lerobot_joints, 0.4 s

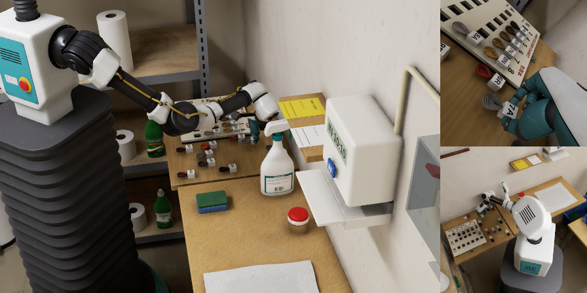R joints 22 38 62 71 -72 -68, 478 -452 859, 3 3 -100, 71 70 5, 8, tips 15 31 124, 15 64 125, 7 44 73, -10 40 65, -22 39 59. Torso joints 454. Base. Camera -1058 -1338 2092, 67 46 -58, 53 -85 -5
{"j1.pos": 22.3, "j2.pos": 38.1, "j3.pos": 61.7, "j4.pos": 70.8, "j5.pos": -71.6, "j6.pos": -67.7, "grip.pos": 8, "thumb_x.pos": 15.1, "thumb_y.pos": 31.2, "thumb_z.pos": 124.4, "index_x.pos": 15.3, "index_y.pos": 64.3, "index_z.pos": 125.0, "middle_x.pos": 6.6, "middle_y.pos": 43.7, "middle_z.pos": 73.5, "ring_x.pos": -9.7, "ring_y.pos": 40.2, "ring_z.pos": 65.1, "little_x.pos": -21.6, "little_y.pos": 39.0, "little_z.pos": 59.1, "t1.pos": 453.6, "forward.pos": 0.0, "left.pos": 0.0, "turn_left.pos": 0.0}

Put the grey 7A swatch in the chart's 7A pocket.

{"j1.pos": 15.7, "j2.pos": 34.9, "j3.pos": 80.0, "j4.pos": 64.0, "j5.pos": -71.5, "j6.pos": -52.0, "grip.pos": 0, "thumb_x.pos": 16.1, "thumb_y.pos": 45.2, "thumb_z.pos": 119.9, "index_x.pos": 17.3, "index_y.pos": 51.1, "index_z.pos": 121.0, "middle_x.pos": 6.7, "middle_y.pos": 43.7, "middle_z.pos": 68.3, "ring_x.pos": -9.7, "ring_y.pos": 40.2, "ring_z.pos": 61.0, "little_x.pos": -20.2, "little_y.pos": 40.0, "little_z.pos": 54.8, "t1.pos": 453.6, "forward.pos": 0.0, "left.pos": 0.0, "turn_left.pos": 0.0}
